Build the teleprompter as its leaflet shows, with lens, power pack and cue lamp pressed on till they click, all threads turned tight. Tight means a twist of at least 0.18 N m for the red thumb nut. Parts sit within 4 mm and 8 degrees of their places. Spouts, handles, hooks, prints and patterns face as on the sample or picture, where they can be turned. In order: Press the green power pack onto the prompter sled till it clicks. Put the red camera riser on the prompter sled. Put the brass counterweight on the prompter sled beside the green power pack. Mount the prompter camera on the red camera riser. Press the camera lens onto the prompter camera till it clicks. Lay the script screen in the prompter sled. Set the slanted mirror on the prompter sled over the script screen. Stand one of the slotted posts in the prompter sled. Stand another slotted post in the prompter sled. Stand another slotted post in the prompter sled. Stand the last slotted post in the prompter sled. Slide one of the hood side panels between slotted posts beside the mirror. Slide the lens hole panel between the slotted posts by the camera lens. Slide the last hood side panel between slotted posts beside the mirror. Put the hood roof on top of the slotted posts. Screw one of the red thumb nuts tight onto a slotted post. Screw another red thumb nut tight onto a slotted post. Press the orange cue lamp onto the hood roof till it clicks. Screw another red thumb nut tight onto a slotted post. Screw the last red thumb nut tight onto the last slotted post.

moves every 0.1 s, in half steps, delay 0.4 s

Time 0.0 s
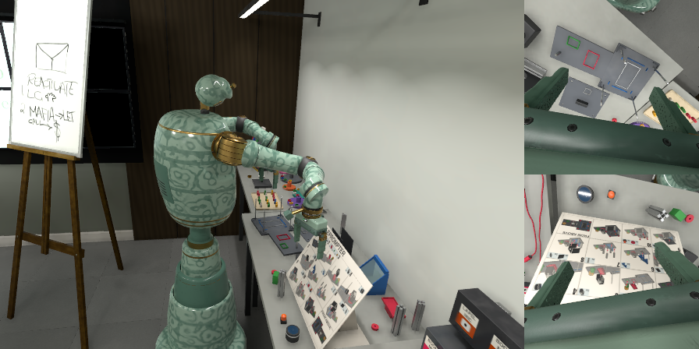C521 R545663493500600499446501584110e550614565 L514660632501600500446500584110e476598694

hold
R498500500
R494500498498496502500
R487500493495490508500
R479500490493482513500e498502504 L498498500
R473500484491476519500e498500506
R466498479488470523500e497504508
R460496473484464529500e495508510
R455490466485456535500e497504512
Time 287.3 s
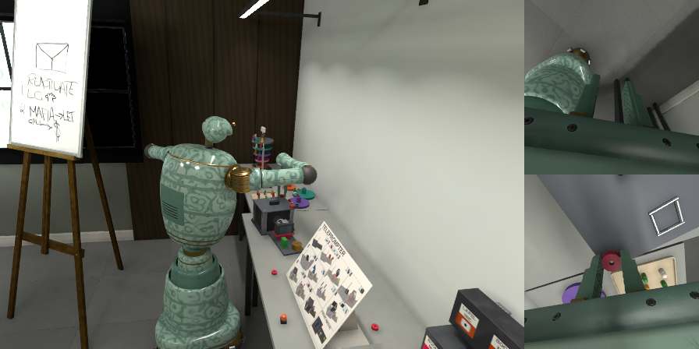C521 R538702688500600499401500513024e560640621 L407726749499600500577501564032e338656741

R500500502502528500500
R500500500500490500500
hold
hold
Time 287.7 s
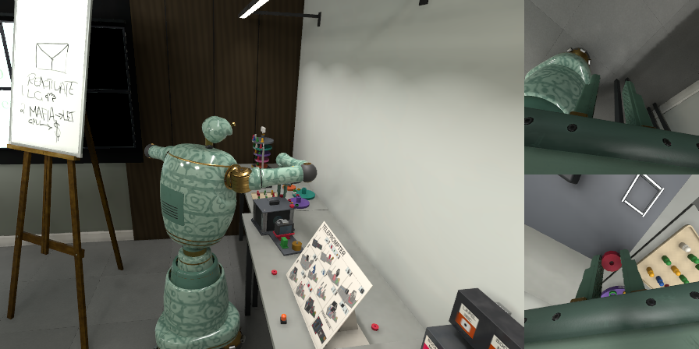C521 R537702688500600499411500546024e560638621 L407726749499600500577501564032e338656741

hold
hold
R500500500500498500510 L518504500500498500500
R500496500 L539508500500494498509
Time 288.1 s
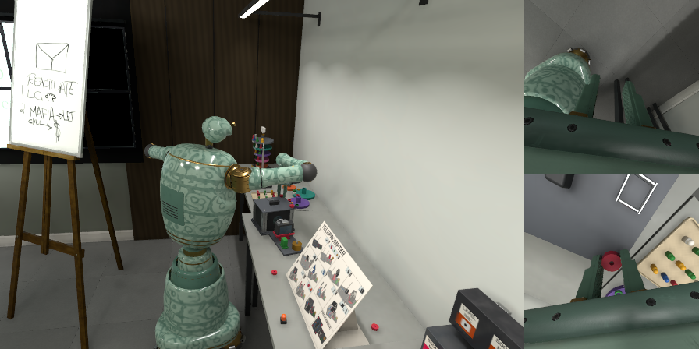C521 R537702688500600499413500549024e560637621 L407726749499600500577501564032e338656741

R500484500 L562514499498488498500
R500470500 L576518490499484496500
R500464498 L584524473499480496500
R500468498 L581528457499478496500
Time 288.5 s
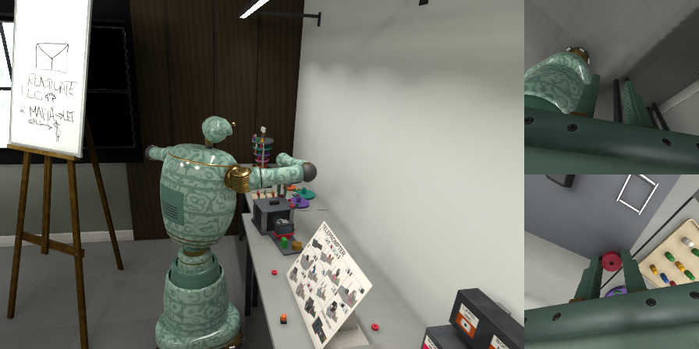C521 R537702688499600499413500549034e560638621 L410727749499600500576500565032e338658741

R498480500 L566528435499476494500
L546528420499476494500
L523524415499478494500
L508520420499484496500
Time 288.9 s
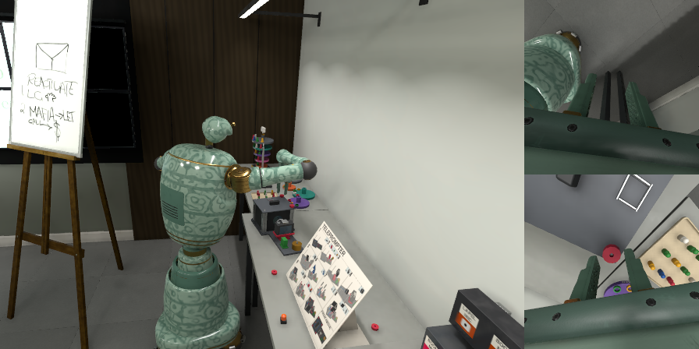C521 R538695688500600499412500548034e560634620 L428732744502600499566499575041e354680744

L498512436499488496500e501528478
L495508456498492498500
L497504475
hold
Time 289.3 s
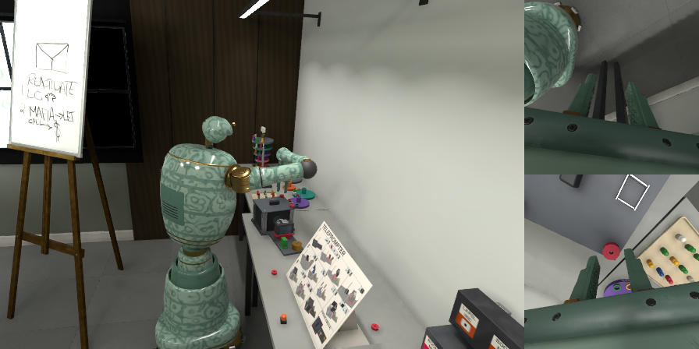C521 R537694688500600499412500548034e559633620 L434738728507600499554497584041e360689741

L498500498500500500500
hold
hold
R500498498
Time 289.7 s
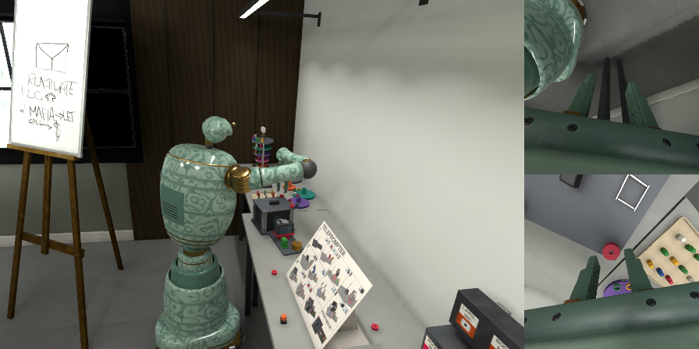C521 R537694688500600499412500548034e559633620 L434739721508600499550497586041e360692739

R500492498e498492498 L500492502e501486506
R498480498e495478497 L500480500e500466510
R498466500e491464496 L500468500502500498500e500450510
R498456498e489456495 L498458498e500442508
R498448498500500498500e487450495 L498448500e500438508
R500446500e487448495 L500446500e501438506
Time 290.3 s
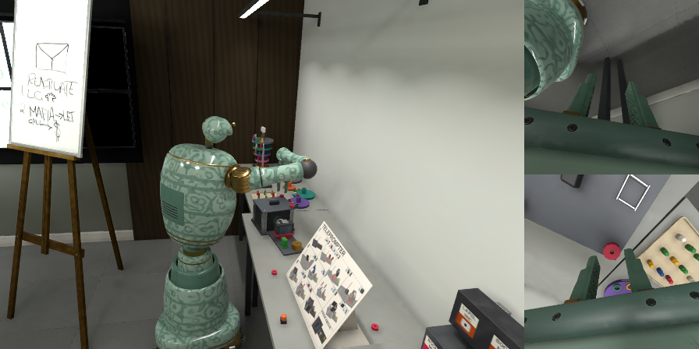C521 R538694688499600499412500548034e559633620 L434738721508600499550497586041e360691739

R498448500e489450495 L500450500e502442502
R498454500e489454495 L500454500e500446500
R500460500e491458496 L498460498e498450498
R500460500e491458496 L500460498e498452498
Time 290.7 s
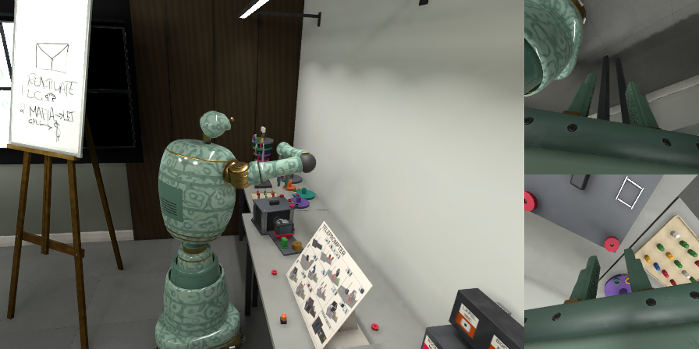C521 R537685688500600499412500548034e557624619 L434730722508600500550496586041e360680741

R500458500e491458496 L500458500e500450498
R498456500e491456496 L500456500e500450498
R498460500e491458496 L500458500e498452498
R500462498e493460496 L498460498e498454498
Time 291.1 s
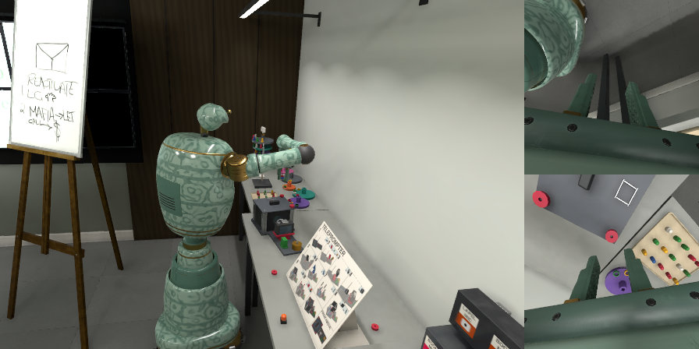C521 R537675688500600499412500548034e555614619 L434720721508600500550496586041e360668742

R500460498e493462496 L500460500e498454498
R500458500e492460498 L500458500e500450498
R500458500e492458498 L500458500e500450498
R500460500e492458498 L498458500e500450498
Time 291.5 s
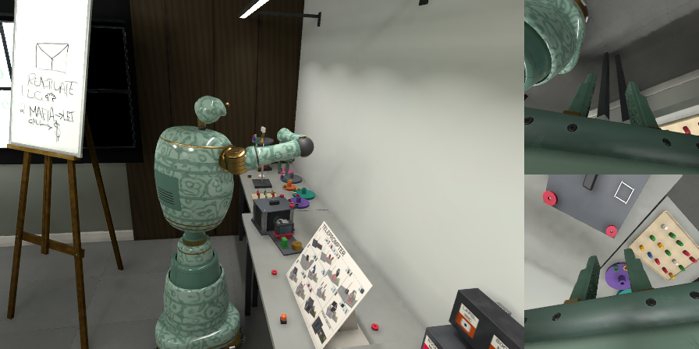C521 R537665688500600499412501548034e552603618 L434710721508600500550496586041e359655741

R500460500e492458498 L498460500e500450500
R500466500500500502500e494464501 L500466500e500454498
R500476500e494472501 L500476500e501460496
L500488498498500502500e502476498
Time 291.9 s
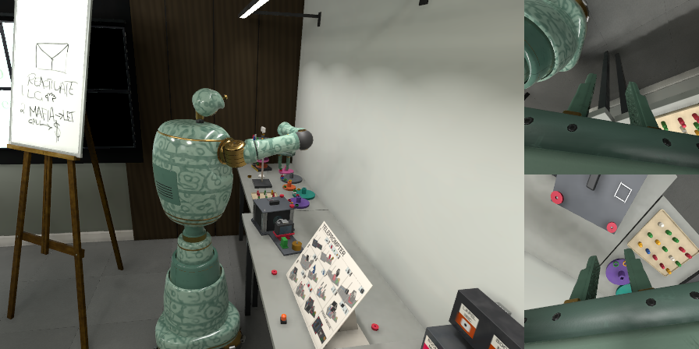C521 R537657688500600499412501548034e550594618 L434701722508600500550496586041e359645741

Le502490500
L498500500500500500500
hold
hold
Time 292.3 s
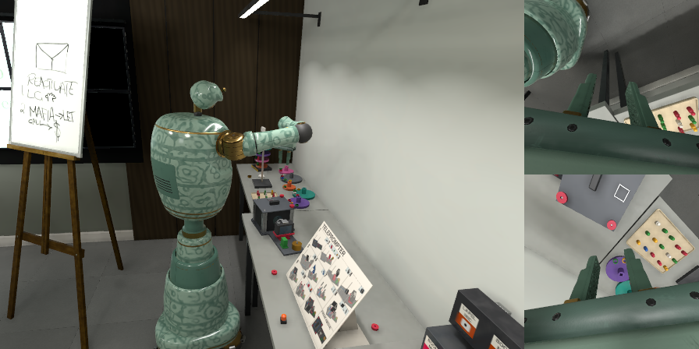C521 R538651688499600499412500548034e549588618 L434695722508600500550496586041e360637740

hold
B499498498
B496492495
B491485491
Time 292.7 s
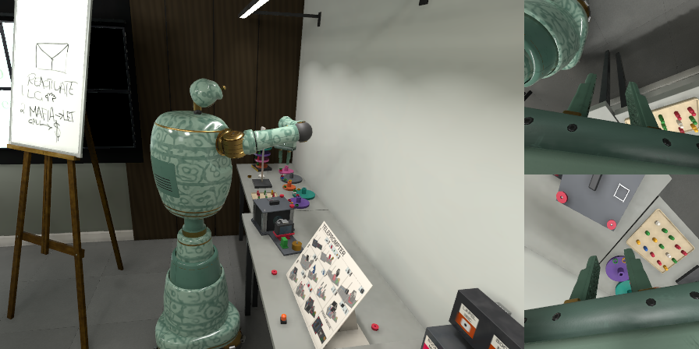C521 R538651688499600499412500548034e549588618 L434695722508600499550497586041e359637740

R501498494 B487479487
L501496494 B484473483
B481468479
B479464476
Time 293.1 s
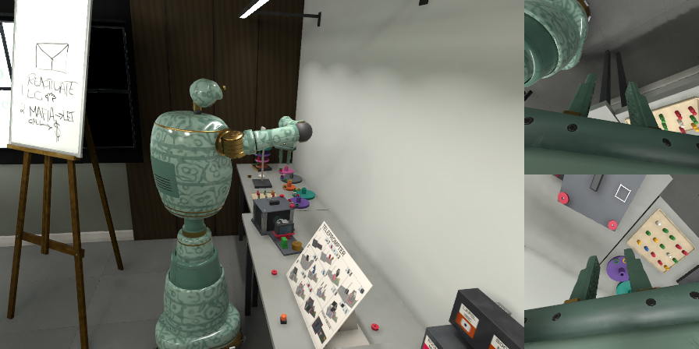C521 R539651686499600499413500549034e550588613 L435696720508600499551497586041e362637738

B477461474
B475458473
B474457472
B474457472
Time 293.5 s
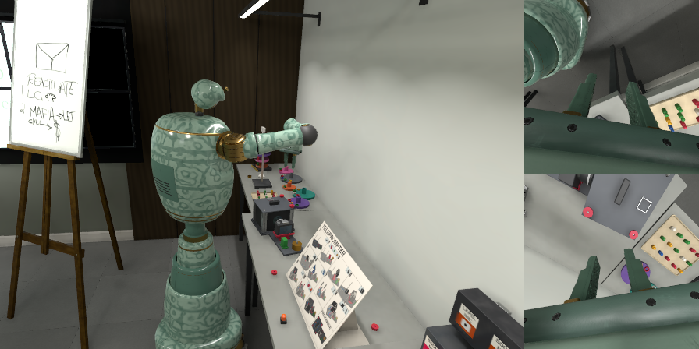C521 R546651666499600499416500554034e554588591 L444695705508600499556497583041e373637727

B475458473
B476460474
B477463476
B480467478
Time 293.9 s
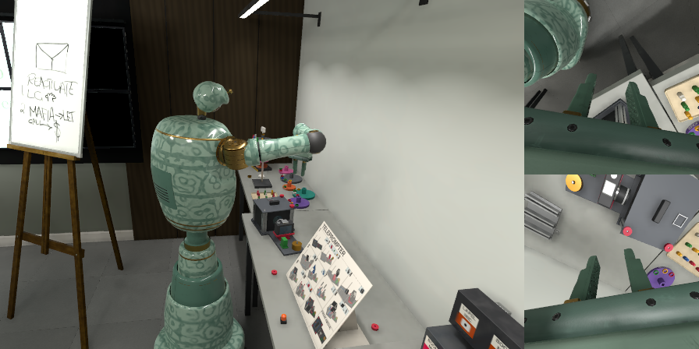C521 R554651640499600499420500559034e556588568 L456695686508600498561497579041e385637715

B483471481
B486477485
B490483489
B494490493
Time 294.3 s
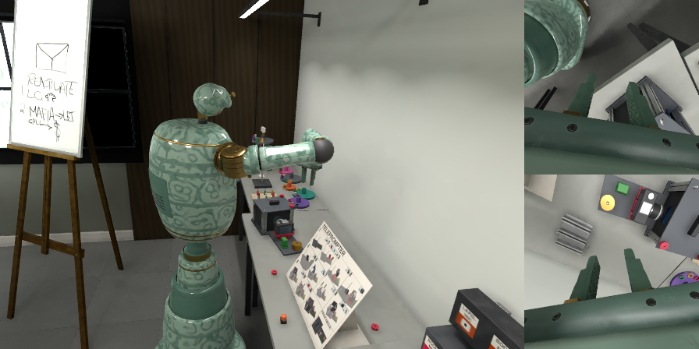C521 R561651610499600499424500566034e557588539 L466695664508600498567497574041e397637699

B498495497
B499495497
B497489494
B494480489
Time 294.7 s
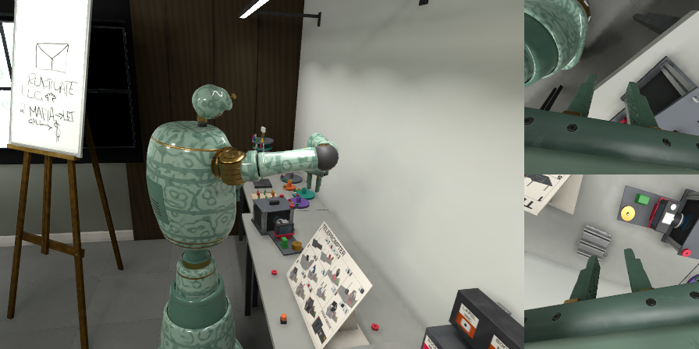C521 R564651592499600500428500569034e557588522 L472695651507600498571496571041e405637688

B492473485
B491466481
B489461477
B488457474
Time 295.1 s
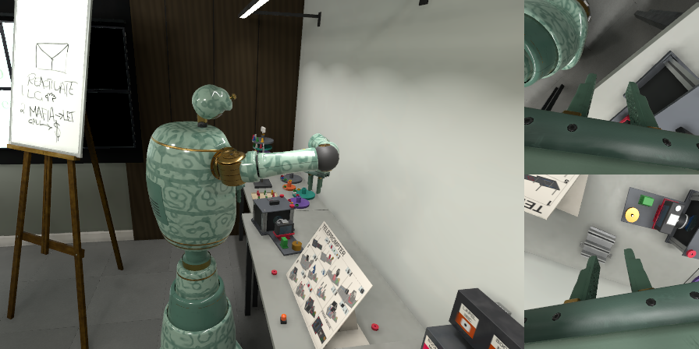C521 R565651589499600499428500570034e557588517 L473695648508600497572497570041e407637686

B487453472
B486451472
B485450471
B486451472
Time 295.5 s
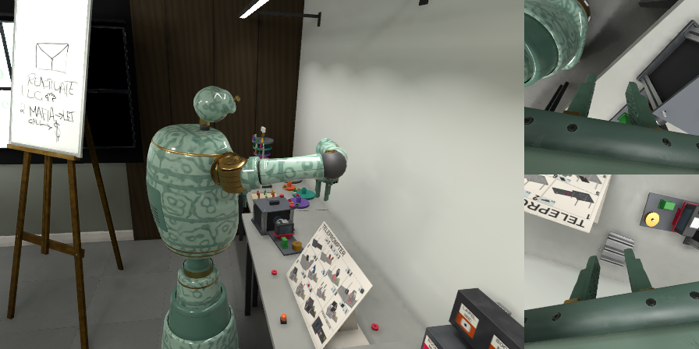C521 R571651568499600499432500574034e559588497 L483695632507600497575497566041e418637674

B487452473
B488456474
B489460476
B490466480
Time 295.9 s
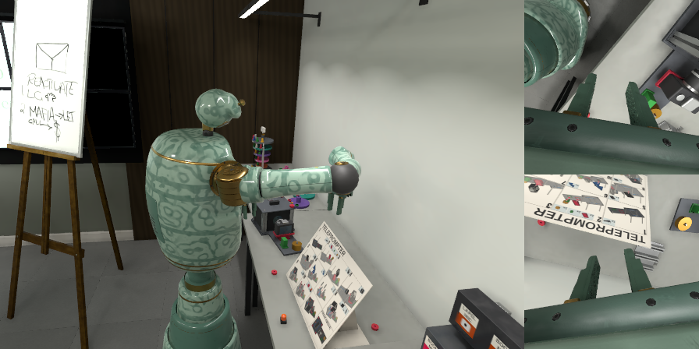C521 R577651536499600499439500579034e560588467 L495695608507600496580497559041e434637655

B492472484
B494479488
B496486492
hold
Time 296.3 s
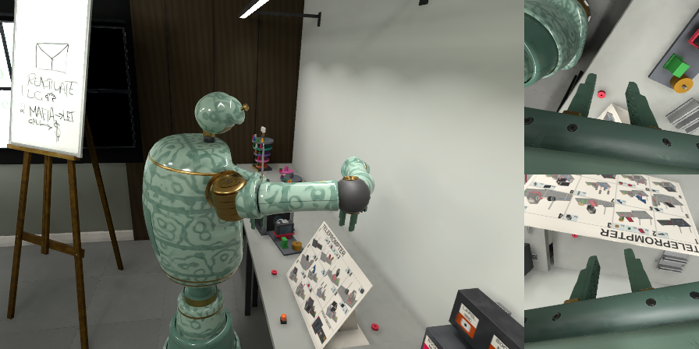C521 R581651507499600500445500583034e558588439 L504695584507600496585497553041e447637636

hold
hold
hold
hold
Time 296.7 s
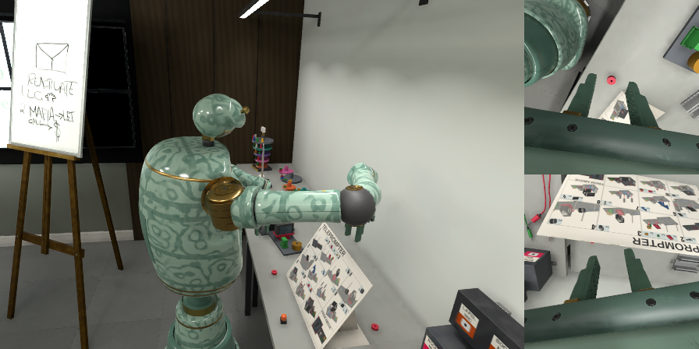C521 R582651492499600500448500585034e557588425 L508695572507600496587497550041e453637626

hold
hold
hold
L505504482499496498500
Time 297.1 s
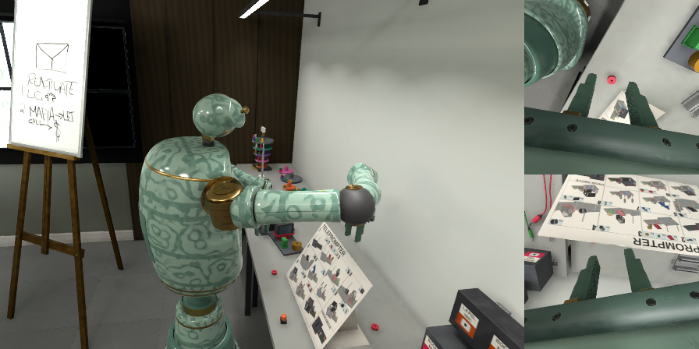C521 R582651492499600499448500586034e557588425 L508695573507600495587497550041e453637626

L509510462497490499500
L514518439497484497500
L518522423497478497500
L520524412496476495500
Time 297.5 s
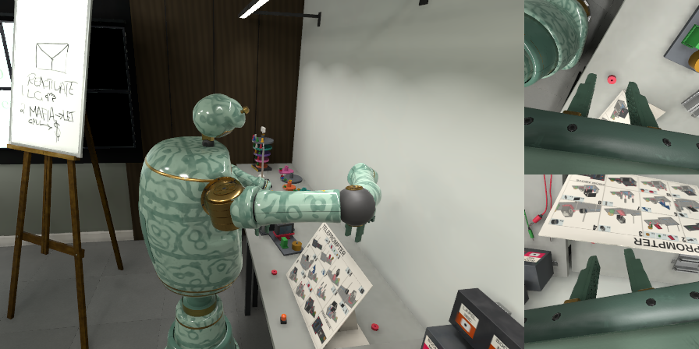C521 R582651492499600499448500586034e557588425 L508695572507600495586496550041e454637625

L523524407496474495500
L524528402496472495500
L524528402494474495500
L522526403494474495500
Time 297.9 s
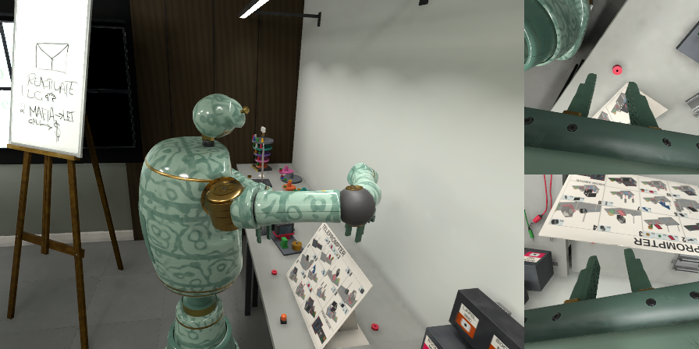C521 R582651492499600499448500586034e557588425 L511699561509599494581496559041e460644620

L522526403494474495500
L524526402496474493500
L524528404496474493500
L523526405494472494500
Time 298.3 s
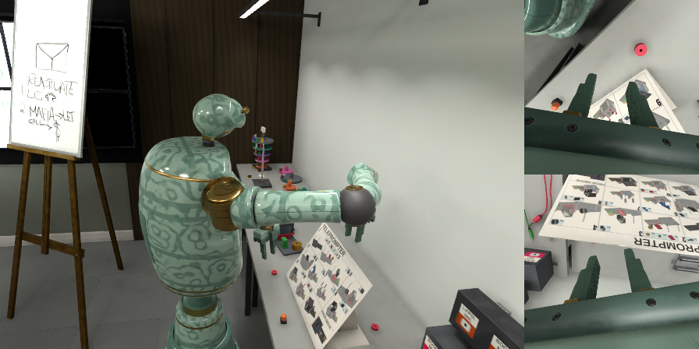C521 R582651492499600499448500586034e557588425 L517705538514599493566496575041e473656602

L522528403494472495500
L523528405494474495500
L523528407494474494500
L522528416496476495500
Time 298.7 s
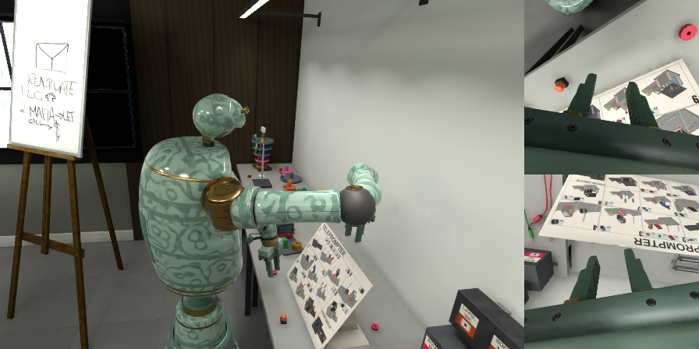C521 R582651492499600499448500586034e557588425 L522711518519598493550496587041e479664583

L519528427496480495500
L512530446497486497500
L508528466497490497500
L504518486
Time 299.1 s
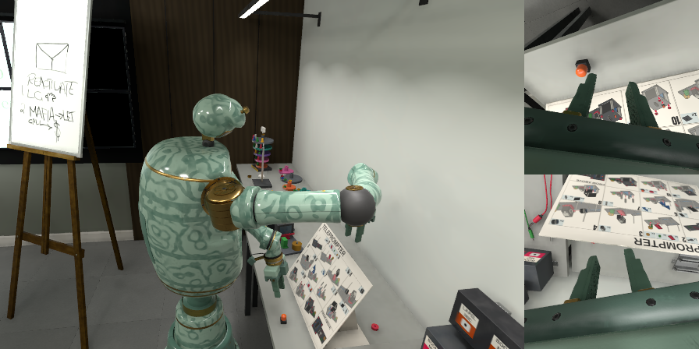C521 R582651492499600499448500586034e557588425 L526717500523597494534498594041e481667568

hold
hold
L498500501
hold
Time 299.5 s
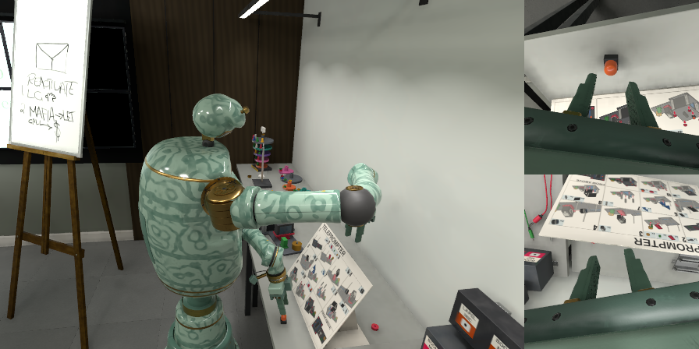C521 R582651492499600500448500586034e557588425 L530724488526596495522499598041e482667554

hold
L500518500
L501534502
L500538500500502500500
L500530500
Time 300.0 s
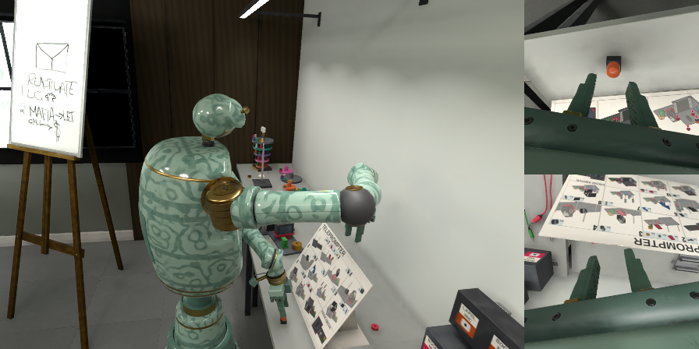C521 R582651492499600500448500586034e557588425 L530724487526596495522500598041e482667554

L500518500
hold
hold
hold
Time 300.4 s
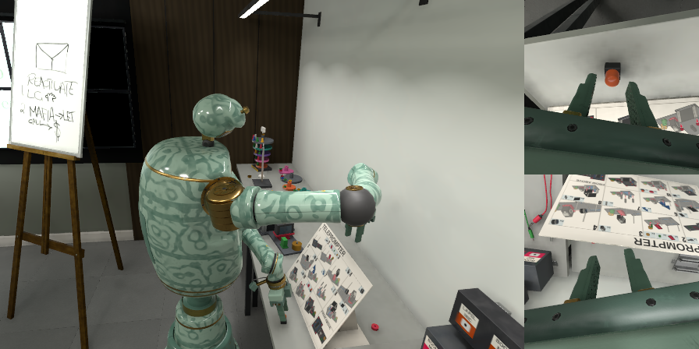C521 R582651492499600500448500586034e557588425 L530730488526596495523499597041e481668554

L499498503500500500484
L499498503500500500460
hold
L500494500
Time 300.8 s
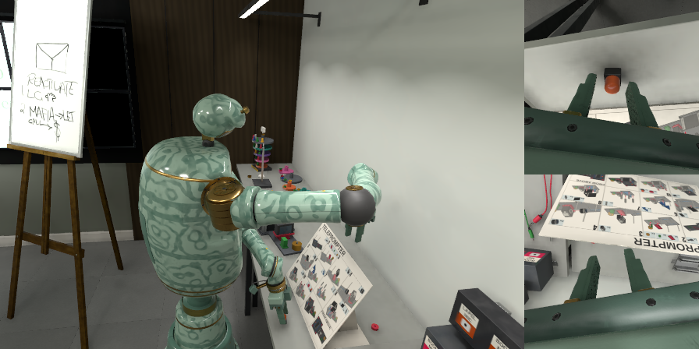C521 R582651492499600500448500586034e557588425 L530732487526596494523499597041e481668553

L499478503500498500500
L499462511500496500500
L499452536500490500500e496502535
L499452563500482500500e489506552
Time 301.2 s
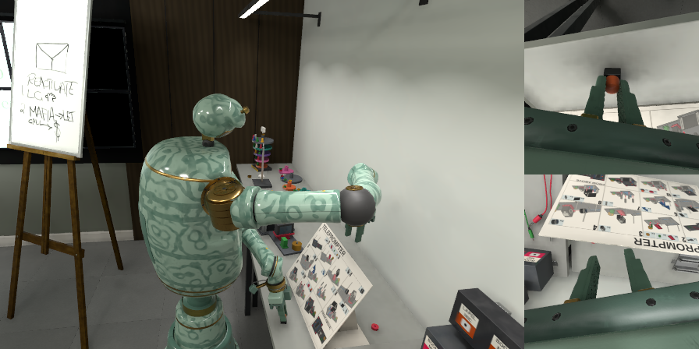C521 R582651492499600500448500586034e557588425 L530731488526596494523500597016e481668553

L498460589500474500500e479508565
L494472602500470500500e470510570
L494476609503470501500e466506572
L496478613503470501500e465502570
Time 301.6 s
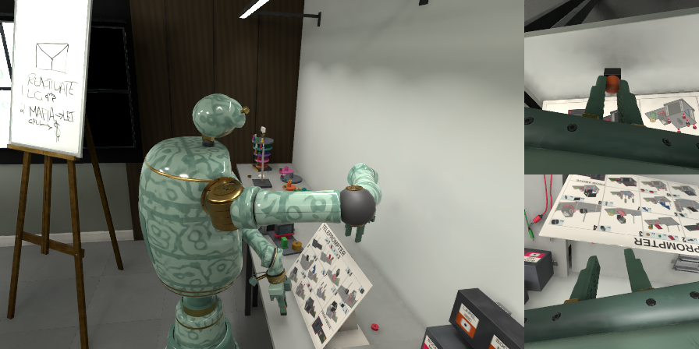C521 R582651492499600500448500586034e557588425 L530722495526596496516500599016e480668560

L496478613502468499500e465498568
L496478613502468499500
L495476611500468500500
L495476611501468502500
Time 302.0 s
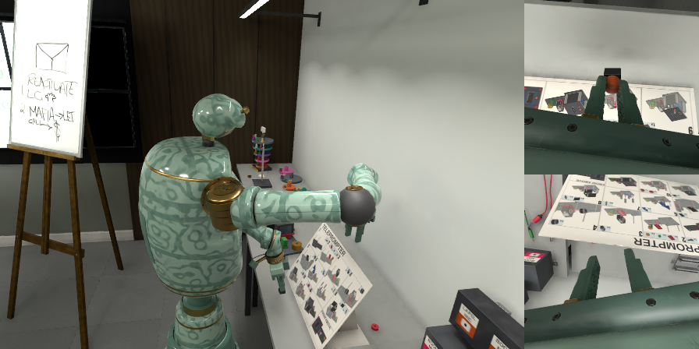C521 R582651492499600500448500586034e557588425 L529717514527596501497500600016e475670572

L495478611501470502500
L495476611502470499500e472476563
L494476609502470499500
L496476608500470500500
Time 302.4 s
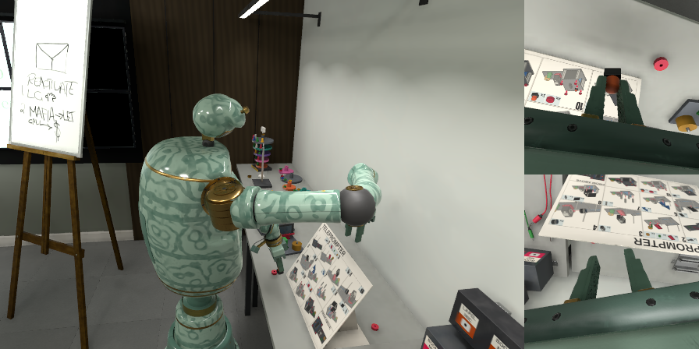C521 R582651492499600500448500586034e557588425 L528712537526596506475501597016e467669586

L497476610500468500500
L494476609500468500500
L494476609501470502500
L494476609501470502500
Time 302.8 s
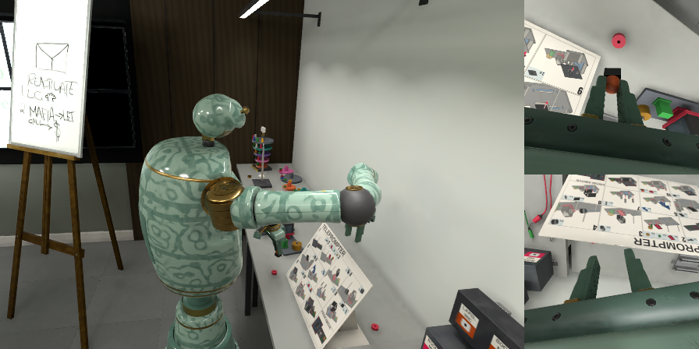C521 R582651492499600500448500586034e557588425 L527707560524596512454500589016e460664599

L494476607502470499500
L494476609502470499500
L494476609500470500500
L494476609500468500500
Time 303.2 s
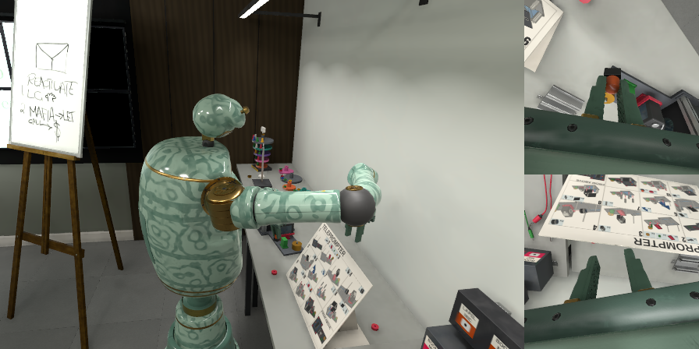C521 R582651492499600500448500586034e557588425 L526701586520597517434500575016e452655613

L494476607502470499500
L494474607502470499500
L492474609502470499500
L494476607500470500500
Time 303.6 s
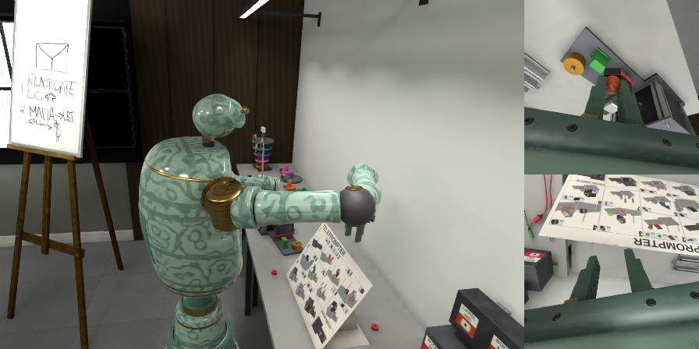C521 R582651492499600500448500586034e557588425 L525697607516596521420500560016e448649619

L494476607500470500500
L494474607502470499500
L494476607502470499500
L494482607503470501500
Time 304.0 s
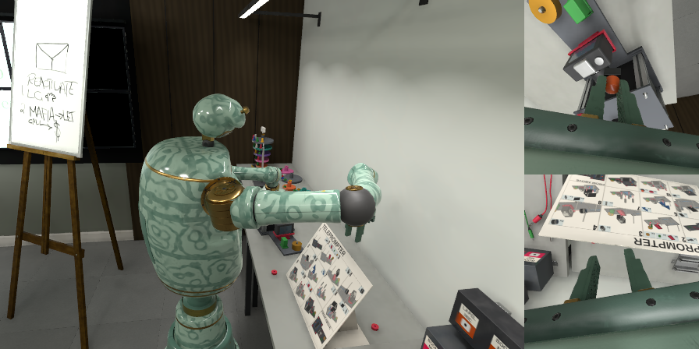C521 R582651492499600500448500586034e557588425 L523692629511596524409500541016e445642624

L494488607502468499500
L494496607502470499500
L495506598502472499500
L495516585502476499500
